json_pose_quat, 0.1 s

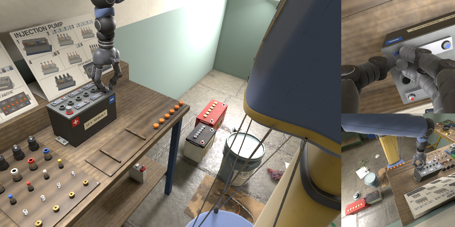R 743 -17 1007, 2 5 -100, 49 87 5, 6, tips 0 -14 176, 15 11 177, -15 17 178. Base. Camera 167 704 1565, 28 -74 -61, -91 -41 9
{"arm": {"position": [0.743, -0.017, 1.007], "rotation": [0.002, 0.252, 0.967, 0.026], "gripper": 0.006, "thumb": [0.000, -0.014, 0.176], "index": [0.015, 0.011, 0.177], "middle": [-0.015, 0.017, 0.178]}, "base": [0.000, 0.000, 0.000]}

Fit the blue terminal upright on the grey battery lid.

{"arm": {"position": [0.743, -0.016, 1.007], "rotation": [0.001, 0.251, 0.968, 0.027], "gripper": 0.005, "index": [0.015, 0.012, 0.178], "middle": [-0.015, 0.018, 0.178]}}
